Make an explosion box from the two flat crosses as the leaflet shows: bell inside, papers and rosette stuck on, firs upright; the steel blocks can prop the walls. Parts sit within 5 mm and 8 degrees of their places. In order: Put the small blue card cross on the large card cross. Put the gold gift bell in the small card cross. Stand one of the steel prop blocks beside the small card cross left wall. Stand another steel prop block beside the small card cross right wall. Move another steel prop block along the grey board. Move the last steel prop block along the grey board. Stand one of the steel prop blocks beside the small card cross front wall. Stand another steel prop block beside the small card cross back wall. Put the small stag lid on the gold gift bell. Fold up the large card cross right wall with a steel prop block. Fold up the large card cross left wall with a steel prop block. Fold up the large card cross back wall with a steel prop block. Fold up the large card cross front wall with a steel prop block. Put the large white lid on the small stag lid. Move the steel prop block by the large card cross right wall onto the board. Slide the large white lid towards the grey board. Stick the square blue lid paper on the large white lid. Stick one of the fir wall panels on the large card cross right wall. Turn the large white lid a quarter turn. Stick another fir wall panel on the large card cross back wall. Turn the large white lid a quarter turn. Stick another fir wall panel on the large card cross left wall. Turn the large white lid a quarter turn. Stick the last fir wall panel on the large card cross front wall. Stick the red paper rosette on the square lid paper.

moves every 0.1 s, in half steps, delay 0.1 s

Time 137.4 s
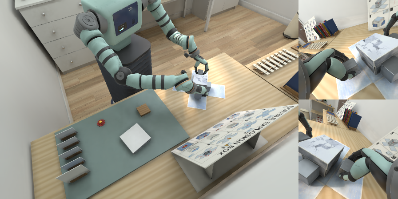C553 R557674386512593536597496476034t512515605i517562605m503562605e456633389 L567673428493593463403503525024t513479604i517442605m504441605e530659518

R478488427500512500500 L517490576500490500500e500504555
R478490425498514500500 L517490576500490500500e500500555
R480490434498512500500 L516492565500490498500e497500547
R483492449498510500500 L511494552502492499500
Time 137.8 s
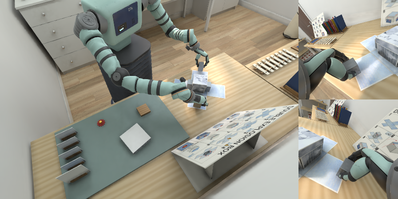C553 R552672369516593534594496467034t512515605i517562605m503562605e454630385 L572672444496592462402503517024t513479604i517442605m504441605e529660531

R488502471496506499500 L505504530504496499500
R494512488494502501500 L502514511506498499500
R498516501493500503500 L498516501506500499500
R498512508495500503500 L497514497506500499500
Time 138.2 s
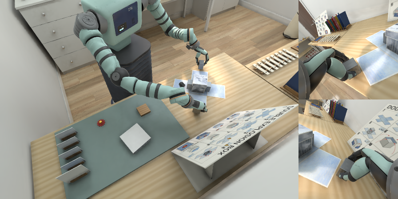C553 R551675363516594531593496464034t512515605i517562605m503562605e453629384 L573675450498594465401503515024t513479604i517442605m504441605e528660536

R499504514 L494506490
R500496516498500500500 L493496486
R499492512 L494488490
R497486505 L497486497
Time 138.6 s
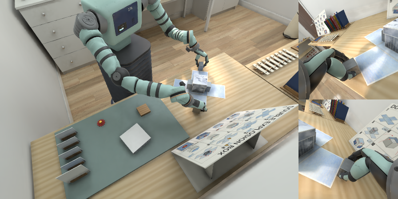C553 R552676366515594529593496464034t511515604i517562605m503562605e454630385 L573676448498595468401503515024t512478604i517442605m504441605e528661533

R495488497 L501488506
R494492490 L501490513
R495498495 L499498512
R496502501 L497506503
